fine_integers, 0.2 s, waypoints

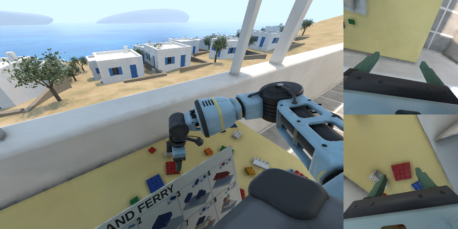R 481 -242 66, 1 -1 -100, -91 42 -1, 77. L 463 368 399, 1 0 -100, 0 100 0, 110. Base. Head -31 37. Camera 199 -45 577, 69 -41 -60, -51 -86 0
48057,-24168,6579,-16968,26421,-120,7716,46337,36753,39863,3,31325,13,11000,0,0,0,-5407,6421

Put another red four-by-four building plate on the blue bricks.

49096,-21913,6484,-16653,26475,-145,7716,46320,36762,39894,1,31321,-2,11000,-11,-12,-1,-5396,6423
